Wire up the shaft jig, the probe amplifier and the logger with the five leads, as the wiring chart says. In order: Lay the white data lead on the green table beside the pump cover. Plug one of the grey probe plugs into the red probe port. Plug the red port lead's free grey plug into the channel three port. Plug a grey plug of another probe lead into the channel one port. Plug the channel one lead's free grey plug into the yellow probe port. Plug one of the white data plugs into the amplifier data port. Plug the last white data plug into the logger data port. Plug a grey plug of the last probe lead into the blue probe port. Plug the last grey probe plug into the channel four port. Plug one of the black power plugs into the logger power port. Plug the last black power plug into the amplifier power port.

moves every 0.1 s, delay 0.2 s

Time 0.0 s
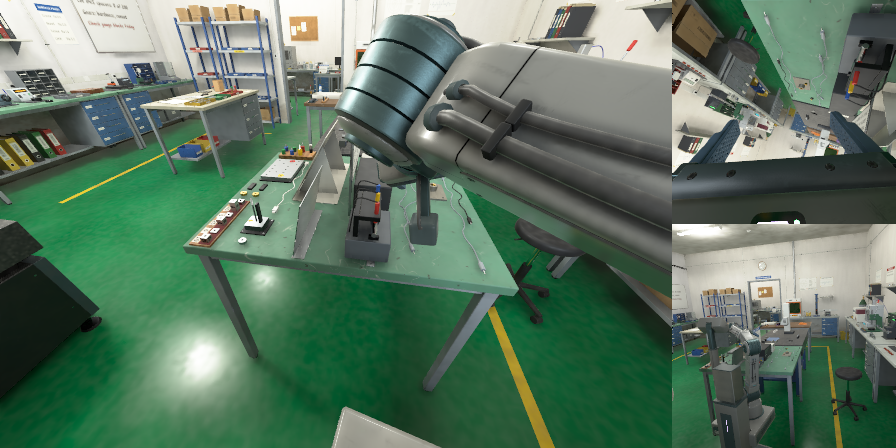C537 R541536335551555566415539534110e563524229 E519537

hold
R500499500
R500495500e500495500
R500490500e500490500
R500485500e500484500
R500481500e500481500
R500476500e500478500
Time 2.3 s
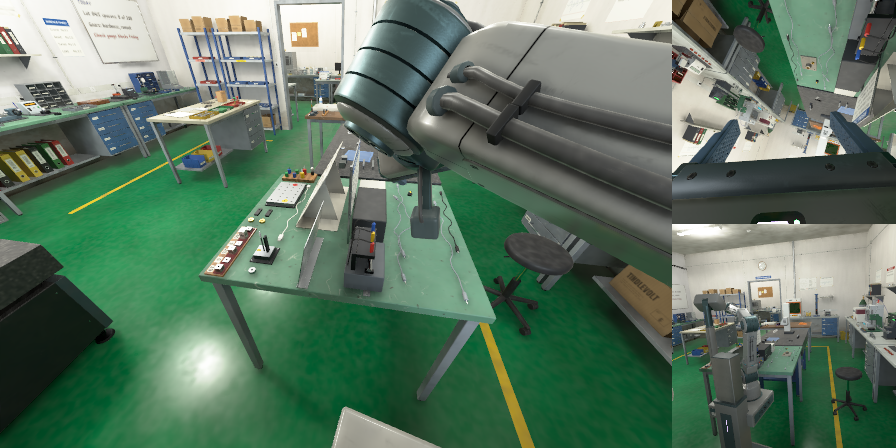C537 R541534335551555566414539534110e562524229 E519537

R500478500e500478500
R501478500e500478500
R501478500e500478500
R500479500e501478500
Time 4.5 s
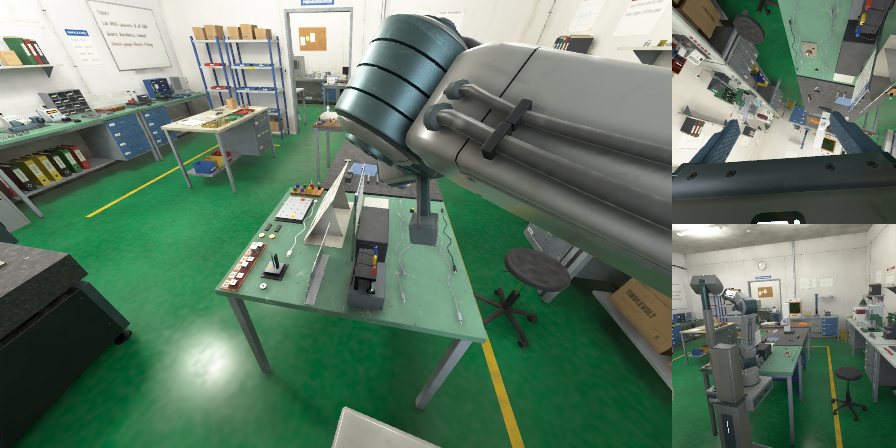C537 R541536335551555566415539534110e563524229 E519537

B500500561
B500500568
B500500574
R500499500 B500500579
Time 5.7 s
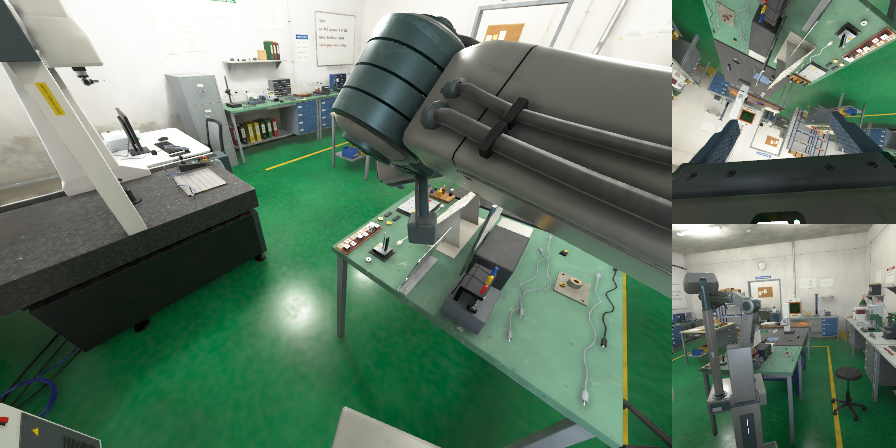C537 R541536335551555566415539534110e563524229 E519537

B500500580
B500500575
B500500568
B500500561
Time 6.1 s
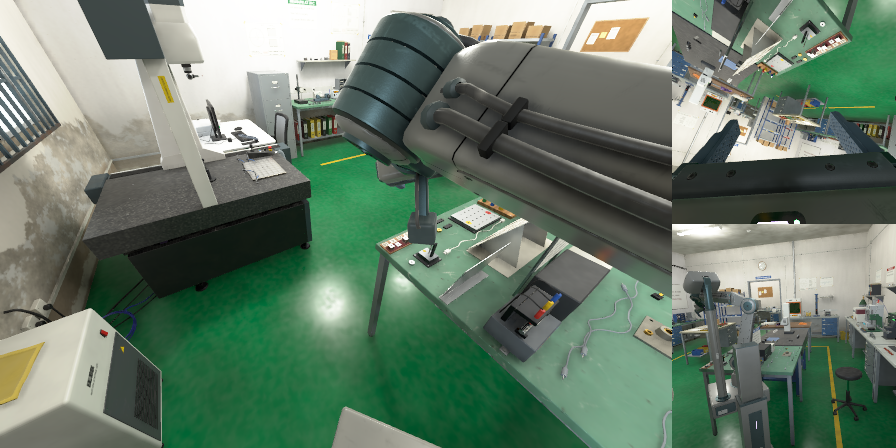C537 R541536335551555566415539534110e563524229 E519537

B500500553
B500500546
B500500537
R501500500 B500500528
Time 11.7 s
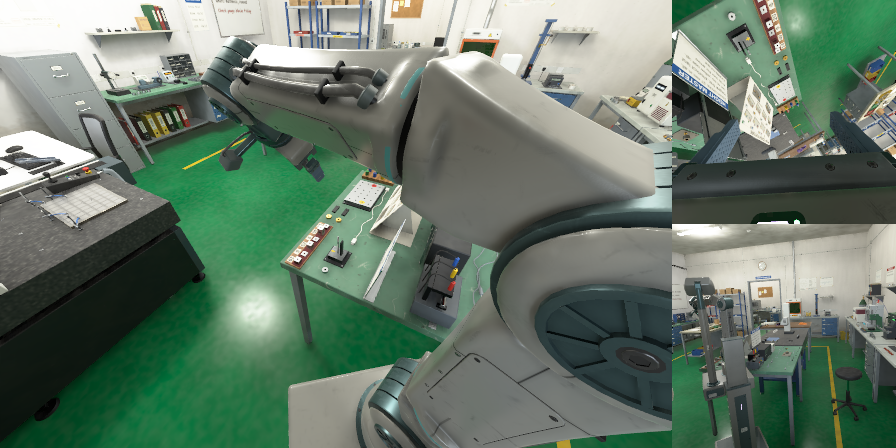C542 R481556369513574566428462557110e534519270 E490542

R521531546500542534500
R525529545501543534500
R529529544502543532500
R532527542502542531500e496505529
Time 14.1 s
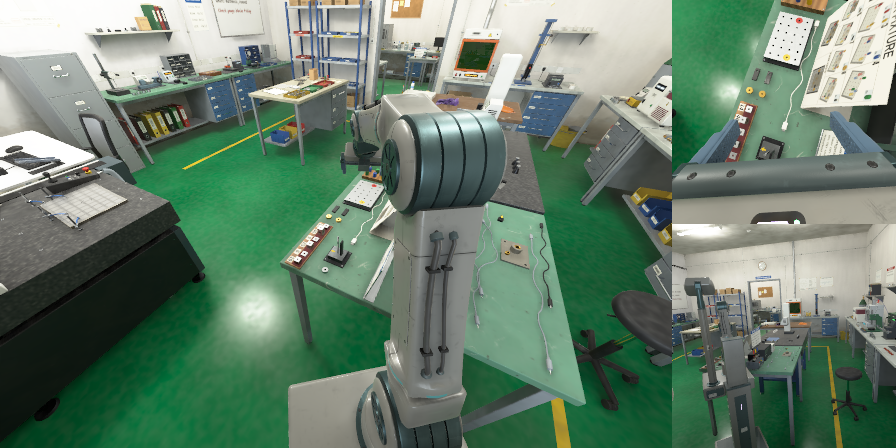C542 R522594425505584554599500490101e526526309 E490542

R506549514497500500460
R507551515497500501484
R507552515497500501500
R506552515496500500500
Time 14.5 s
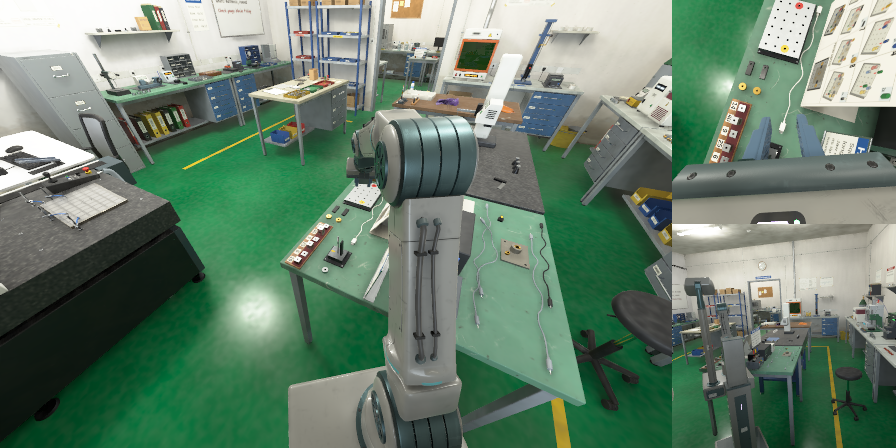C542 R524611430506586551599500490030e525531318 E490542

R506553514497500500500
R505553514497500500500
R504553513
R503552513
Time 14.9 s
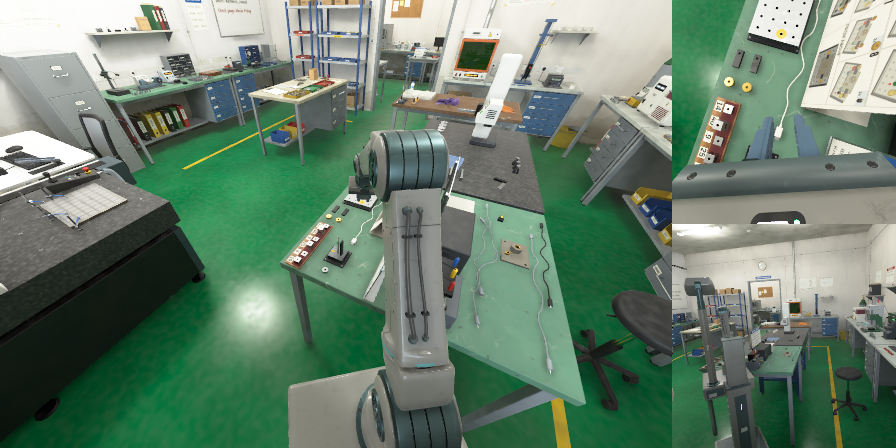C542 R526632436505588546599500490024e526539331 E490542

R503552512
R503548511
R501540509
R500529506
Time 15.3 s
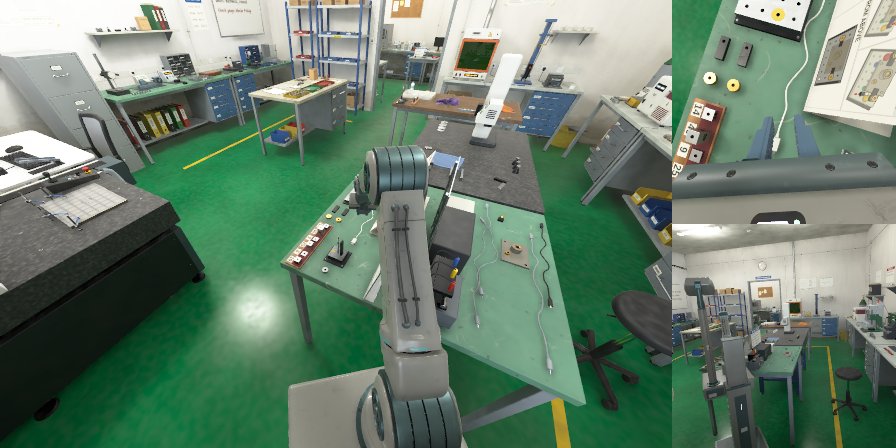C542 R527650441505589545599500490024e526551343 E490542

R500515503
hold
hold
hold
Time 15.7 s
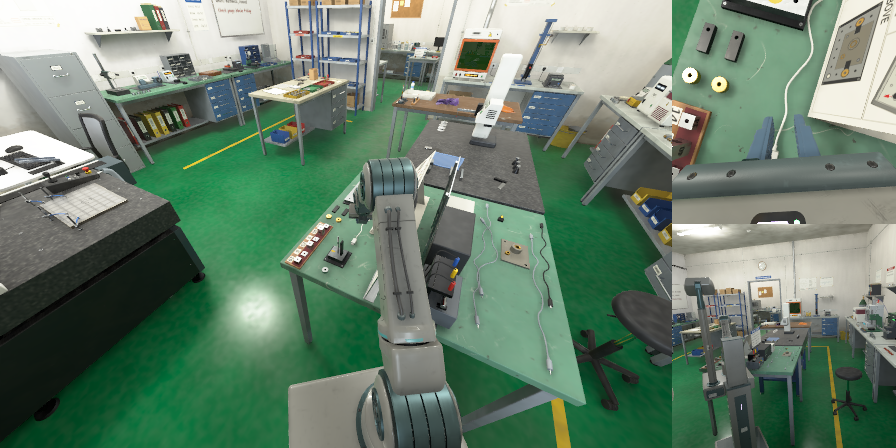C542 R528666444505589545599500490024e525559350 E490542

hold
hold
R501508502499501500492
R501516505498501500500
R502524508497502500500
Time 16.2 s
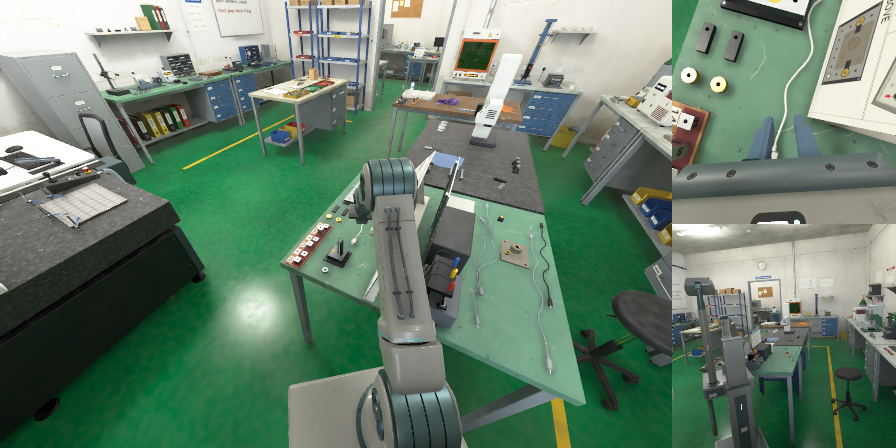C542 R528666444505589545599500489023e525559350 E490542

R502526508498502501500
R501525505499502501500
R500521502
R500514501
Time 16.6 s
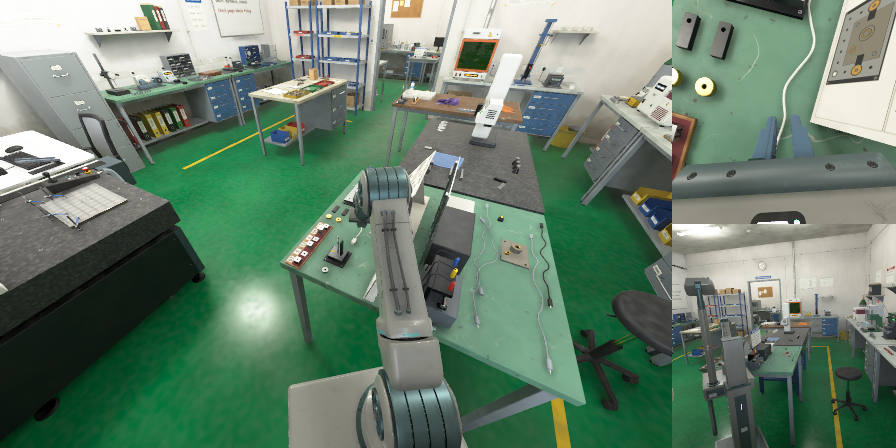C542 R529674447506591542599500487016e525565354 E490542

R500509500
R500504500
hold
hold
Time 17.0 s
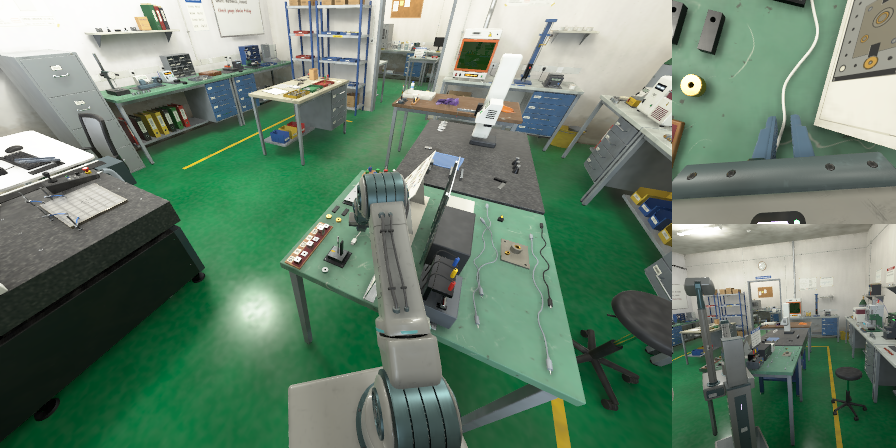C542 R529681448506591542599500486016e525570357 E490542

hold
R501502500
R501503500
hold
hold
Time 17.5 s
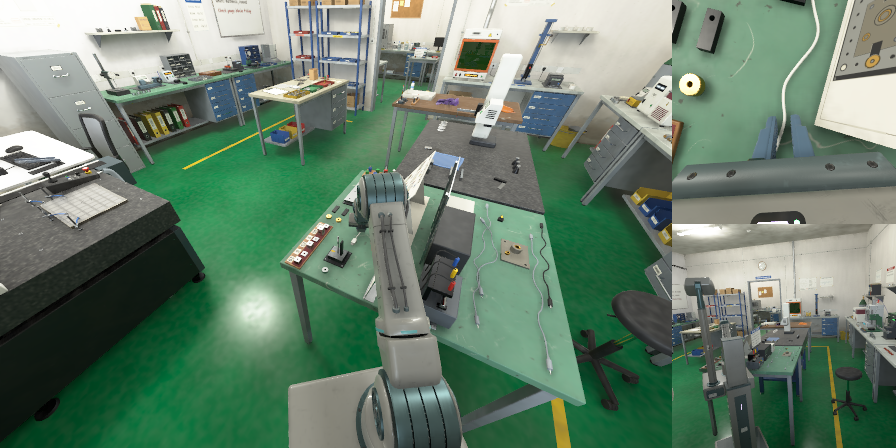C542 R529681448506591542599500486016e525570357 E490542

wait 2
R500501500
R499503500
hold
R500501500
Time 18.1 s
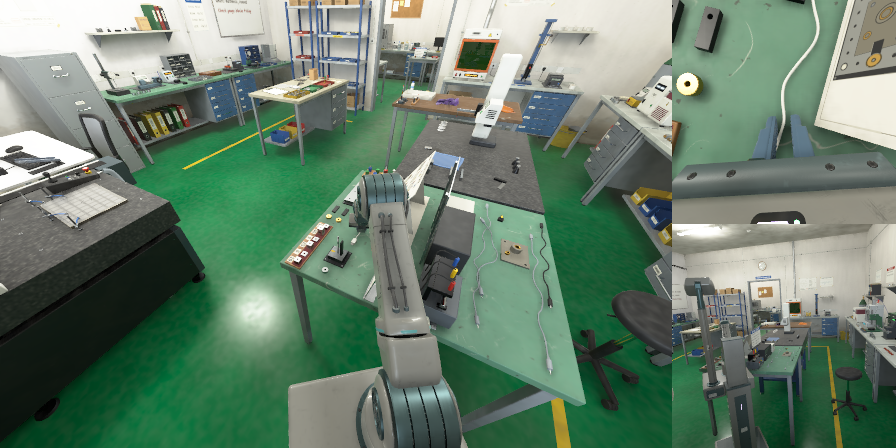C542 R529682448506591542599500486016e525571357 E490542

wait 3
R500501500
R500502500
R500503500
hold
hold
R500503500499500499484
hold
R500503500500500500500
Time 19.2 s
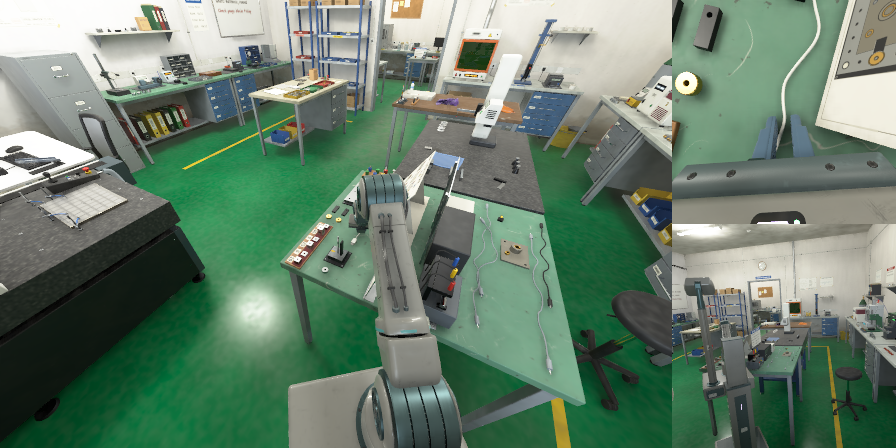C542 R529682448505590542599500486016e525571358 E490542

R503503500
R503498500
R503488499
R500475498
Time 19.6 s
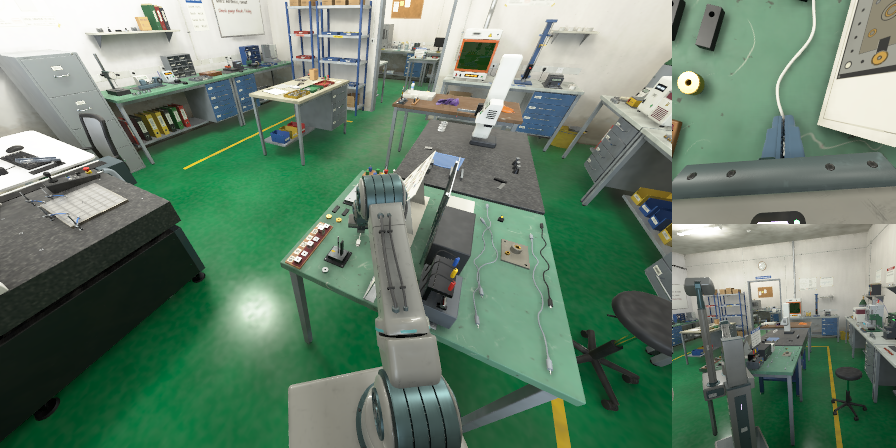C542 R528682448505590542599501486002e525571358 E490542

R497463494
R495455491501500500500
R494449490502500499500
R493445488
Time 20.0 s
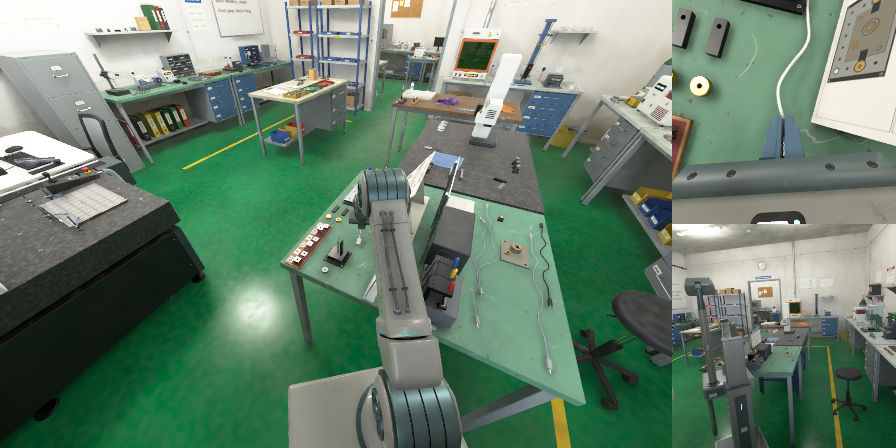C542 R528674446506590542599500486002e525565354 E490542

R493444488501500500500
R495444488501500500500
R495445488502500500500
R494445488
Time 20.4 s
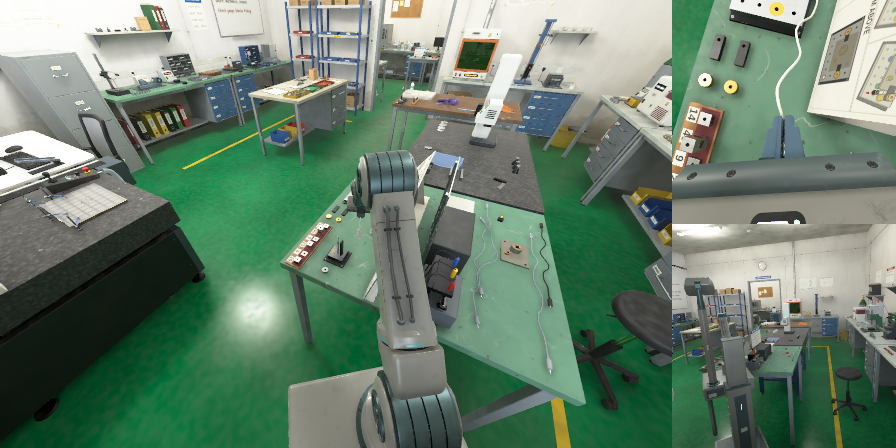C542 R526653442506589544599500486002e523551344 E490542

R493445488501500500500
R495445488501500500500
R495445488502500499500
R496444491502500499500
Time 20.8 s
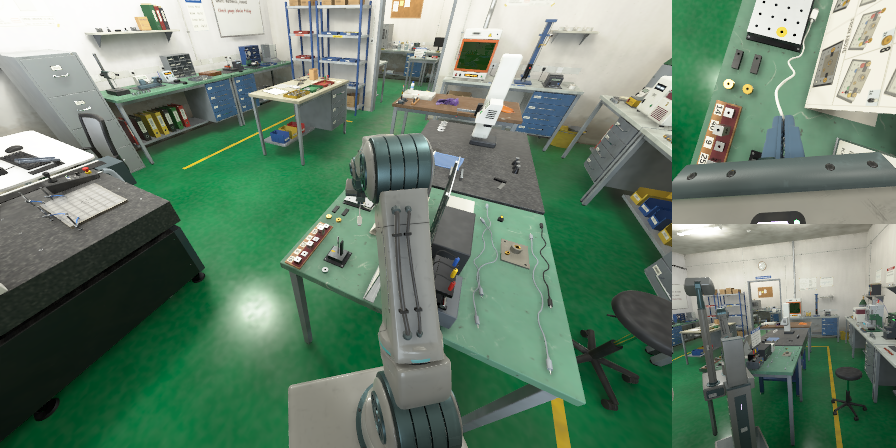C542 R524633437506588546599500486002e523540332 E490542

R499444496502500500500
R505447508503500500500
R513453521504500500500
R520462534505500499500
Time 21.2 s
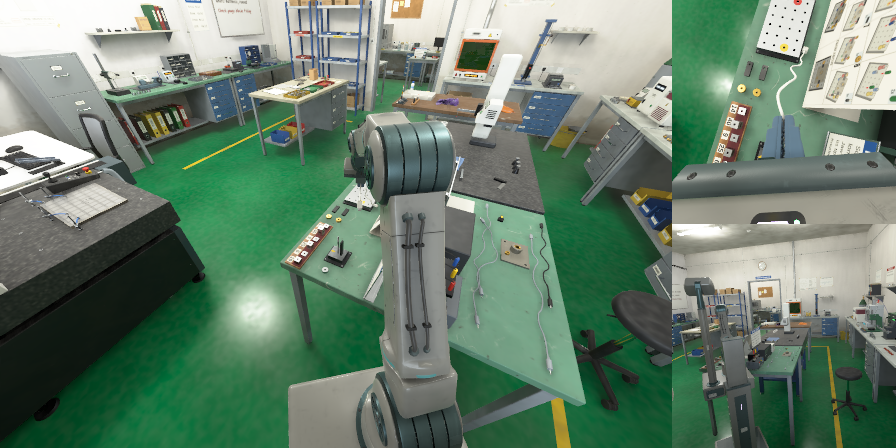C542 R522608433507587549599500487002e523532321 E490542

R525472543505500499500
R526479546505500499500
R526482546505500499500
R523485540505500499500
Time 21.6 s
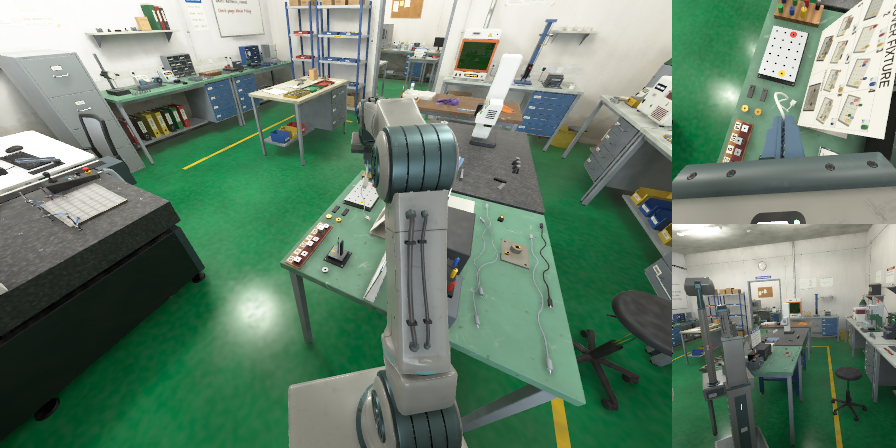C542 R529592445507584554599500487002e526535326 E490542

R518488532504500500500
R511489520503500500500
R504489507
R499487498
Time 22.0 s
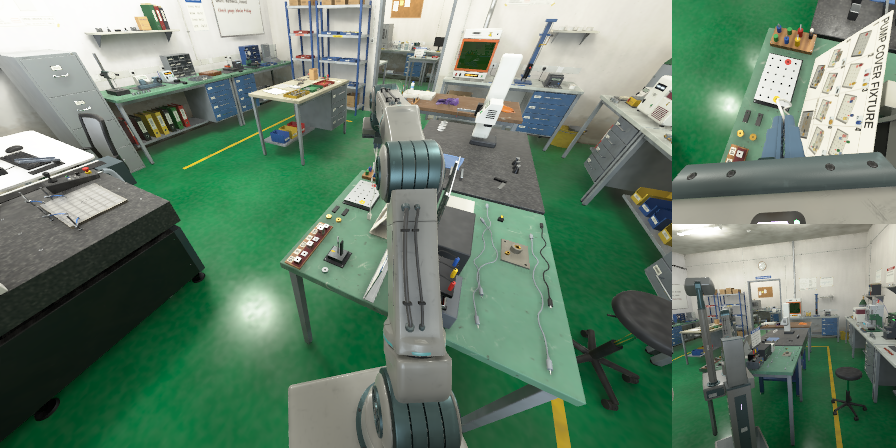C542 R538586461508581558599500487002e530546340 E490542

R497485493
R496482491
R496479488
R494474485500501500500
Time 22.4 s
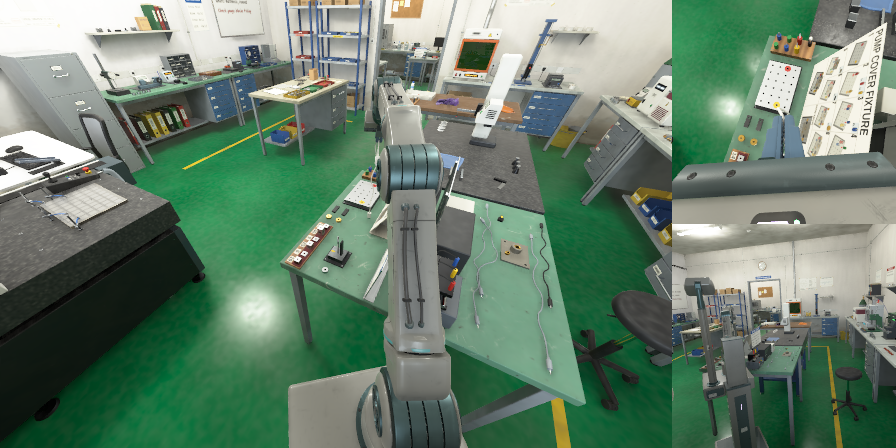C542 R539581462508580559599500486002e531547341 E490542

R493472482500502500500
R492468479500504500500
R492464475500505500500
R491461471500506500500
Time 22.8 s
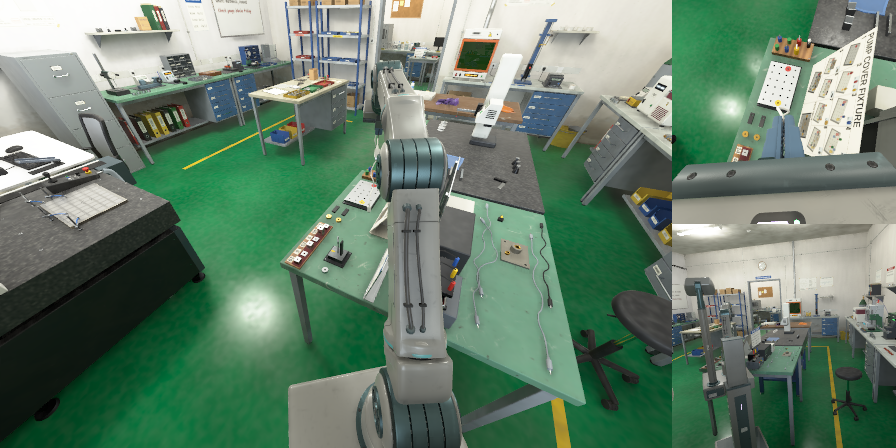C542 R537571456509580559599500485002e529543336 E490542

R491460467500506500500
R491460464500507500500
R492460461499507500500
R494463458499507500500
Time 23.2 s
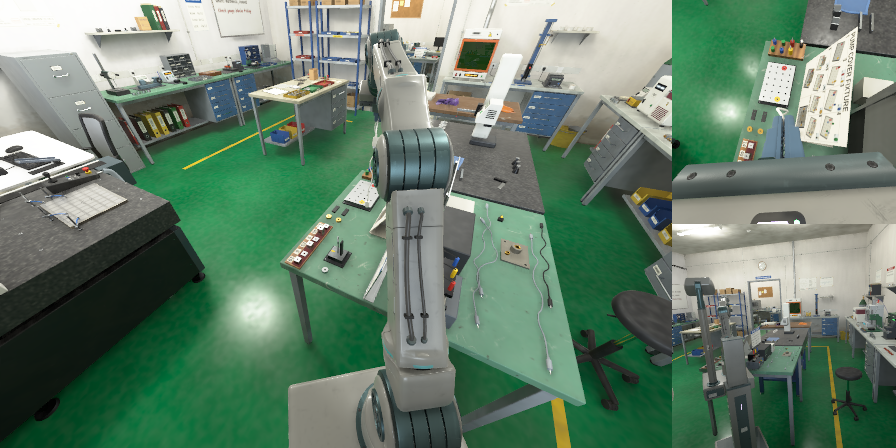C542 R533556445513580559598500478002e526536327 E490542

R497466456499507500500
R500468454500508500500
R502471452500509500500
R504475451499510500500
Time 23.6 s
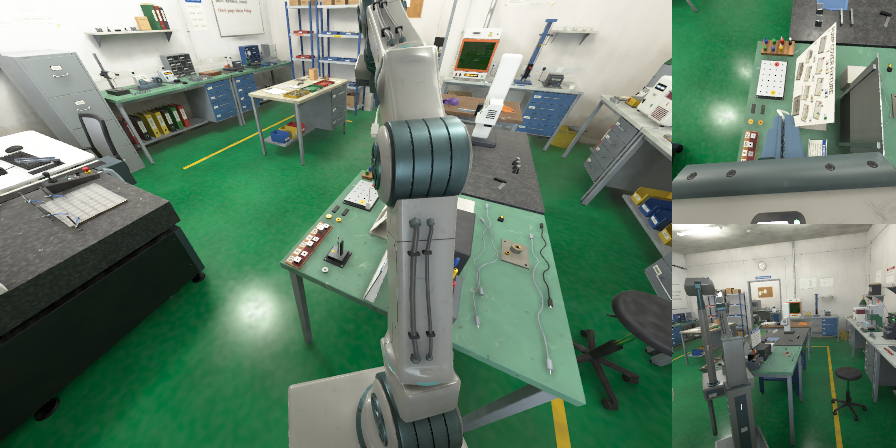C542 R531541428519580557595500468002e524529315 E490542

R507478449499512500500
R510480448499512500500
R512483448500512500500
R514486449500512500500
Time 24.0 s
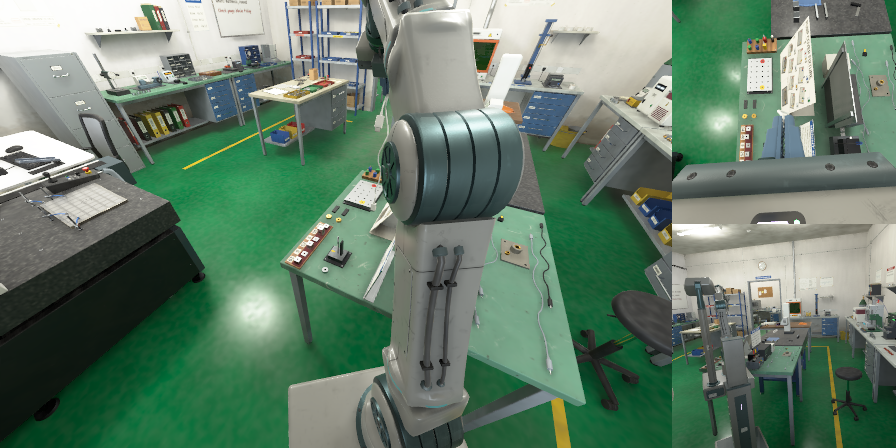C542 R532532411525580554591500458002e525523300 E490542

R514489451499512501500
R514492455499512501500
R513493459499512500500
R512494464499510500500
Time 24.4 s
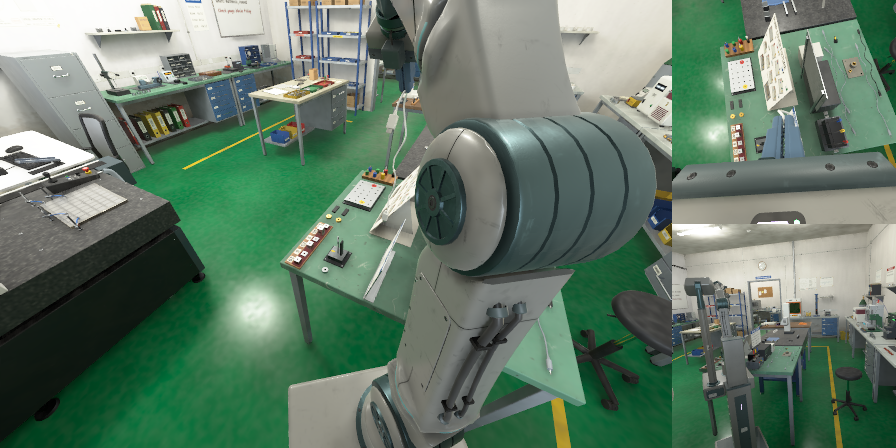C542 R537525390534580549582500443002e529520284 E490542

R510495469499508500500
R509497474499505500500
R507497479
R506498484
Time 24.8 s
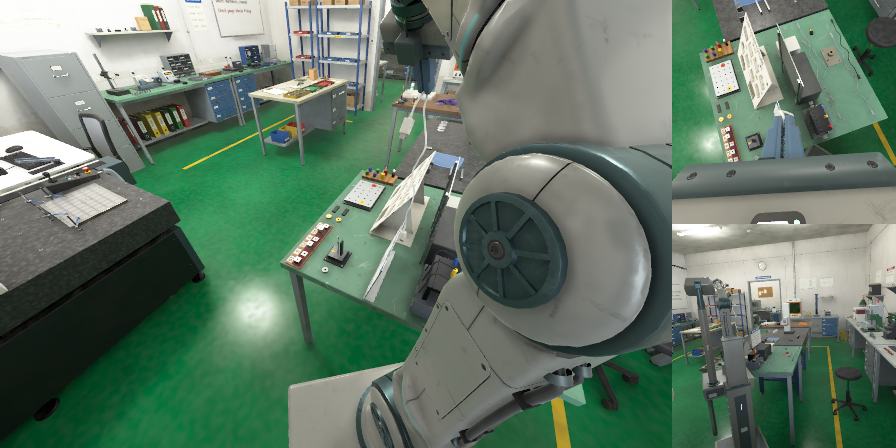C542 R543523373541581542572500431002e533519274 E490542

R504498489
R503499493
R501499496
R501500498
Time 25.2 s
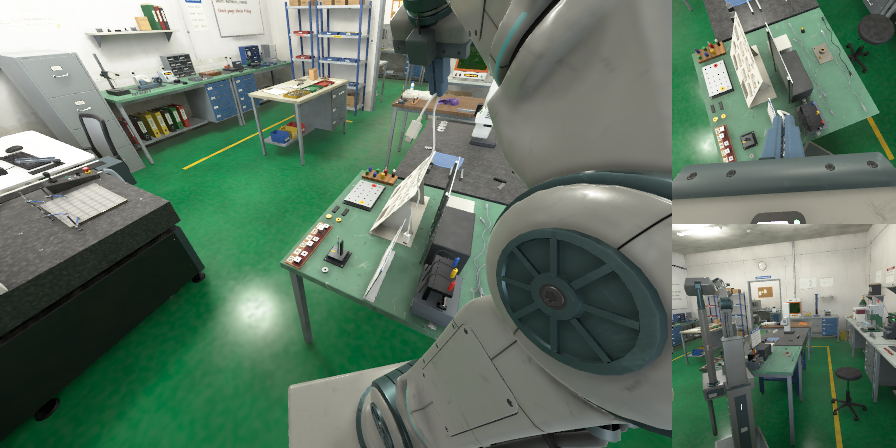C542 R545522366542581541570500429002e535519268 E490542

hold
hold
hold
hold
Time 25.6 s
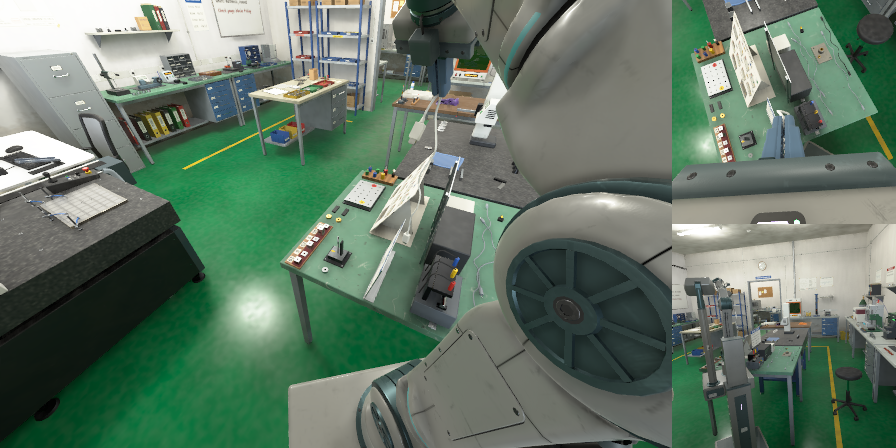C542 R545522365542581541571499429002e535519267 E490542

hold
hold
B499500498
B499500494
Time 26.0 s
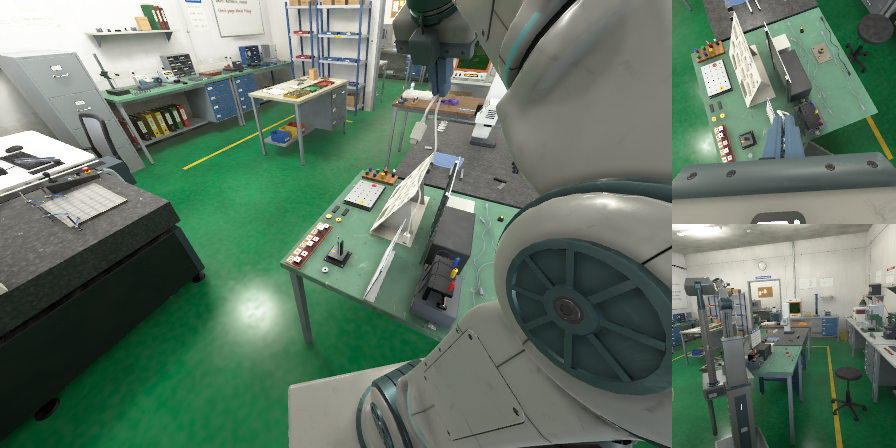C542 R545522365542581541571500429002e535519267 E490542

B499500488
B500500480
B500500475
R501500500 B499500470
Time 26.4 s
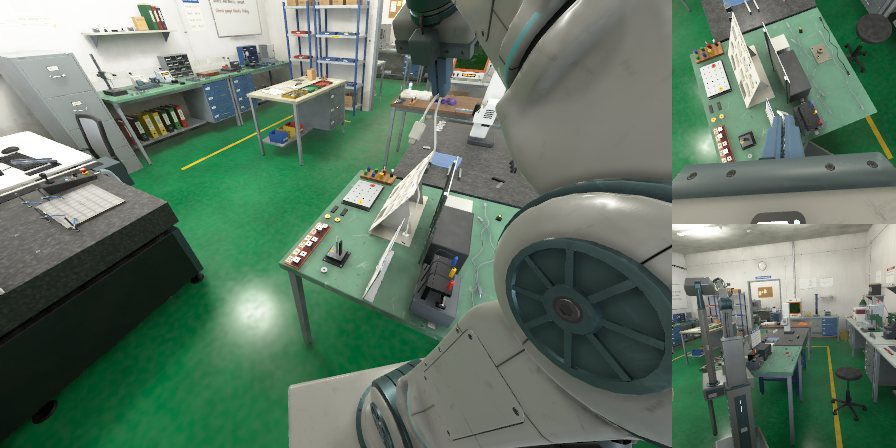C542 R545522365542581541571500429002e535519268 E490542

B498500466
R501499499 B498500459
B499500453
B499500449
